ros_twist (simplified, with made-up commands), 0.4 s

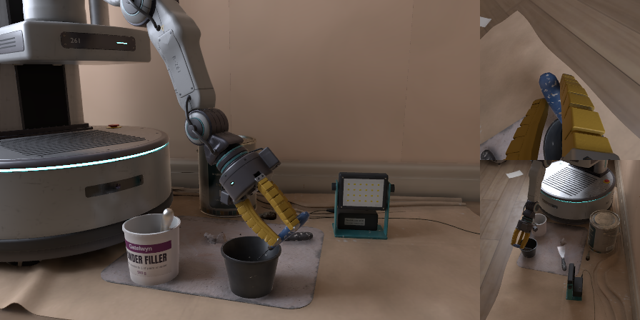R 664 104 138, 70 12 -70, 14 -99 -3, 37. Camera 1031 -414 402, -66 72 -21, 73 68 -1

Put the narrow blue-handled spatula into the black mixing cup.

twist: {linear: {x: -0.001, y: 0.002, z: -0.026}, angular: {x: 0.01, y: 0.06, z: 0.00}}
gripper: {position: 0.027}
